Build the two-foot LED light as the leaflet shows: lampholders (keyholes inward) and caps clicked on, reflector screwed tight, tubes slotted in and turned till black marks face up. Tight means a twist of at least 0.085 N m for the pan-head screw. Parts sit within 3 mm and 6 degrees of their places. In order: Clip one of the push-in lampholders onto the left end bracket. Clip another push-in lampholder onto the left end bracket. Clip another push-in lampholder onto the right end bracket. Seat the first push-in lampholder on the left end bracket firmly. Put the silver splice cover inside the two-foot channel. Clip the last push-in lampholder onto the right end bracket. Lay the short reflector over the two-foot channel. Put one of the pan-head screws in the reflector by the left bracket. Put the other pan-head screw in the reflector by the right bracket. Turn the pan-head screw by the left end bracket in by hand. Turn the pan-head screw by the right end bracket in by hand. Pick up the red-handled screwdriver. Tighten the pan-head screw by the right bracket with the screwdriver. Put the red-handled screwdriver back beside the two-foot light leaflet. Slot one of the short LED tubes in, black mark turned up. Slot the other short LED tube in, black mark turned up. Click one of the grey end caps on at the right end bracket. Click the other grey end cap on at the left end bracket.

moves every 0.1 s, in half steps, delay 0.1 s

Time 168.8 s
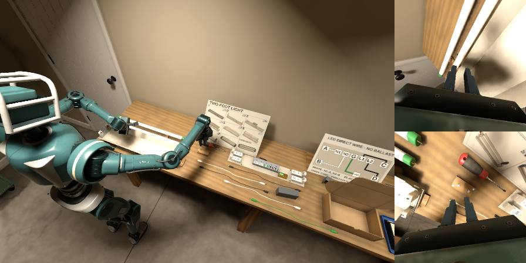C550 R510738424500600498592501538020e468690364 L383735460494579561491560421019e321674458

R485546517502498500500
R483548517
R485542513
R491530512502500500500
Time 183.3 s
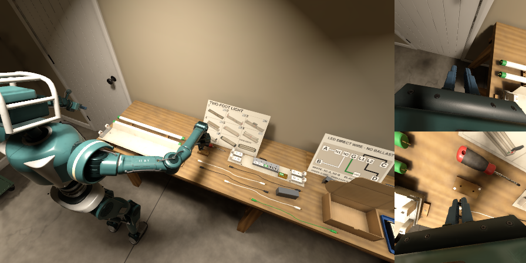C550 R504745421500600500599500516008e473683352 L294729497518581555593505462019e225666425

R423476481500536500500 L585524438473522515500
R425476481498538500500 L585522438473520515500e553510570
R425476483498538502500 L585522436471520517500
R425474483500538502500 L583520436471520517500
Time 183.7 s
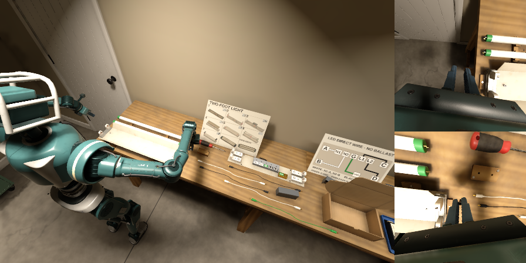C550 R487740417500600500599500489008e474680343 L312734483514592535585507448019e236668439

R423476483500538500500 L583522436471520517500
R423482483500538500500 L583522438471520515500
R425492483500538502500 L583520438471522515500e595508562
R431520483500536502500 L581520439473520515500
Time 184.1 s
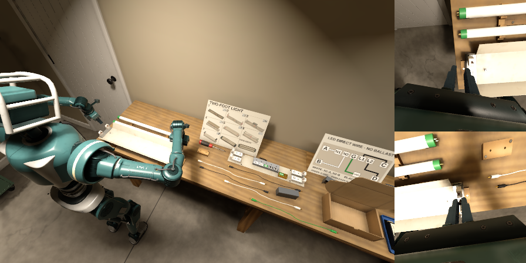C550 R471736413500600500593500462008e474678337 L330738470507599513575503434019e254671453

R441550485500530500500 L575522443475518515500
R458558490500520500500 L552530460482512509500
R474548495500512500500 L527536479492506504500
R488528499 L506528492498502500500
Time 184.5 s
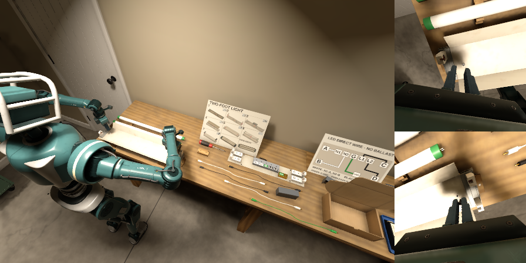C550 R462746411500600500585500448008e473681337 L342744461500600500569500427019e269675460

R496512500 L500512498
hold
R502500500 L500500502500500500500
hold
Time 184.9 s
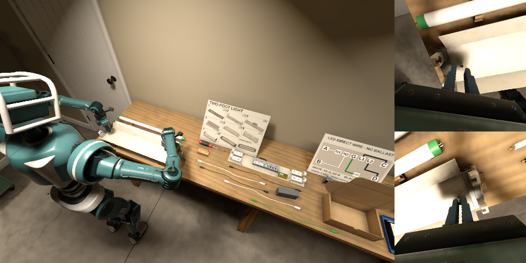C550 R461748411500600500585500447008e473682337 L342746461500600500568500427019e269676459

L500500500
R498506504 L502512498
R494516506 L504528496
R494516506 L504534496
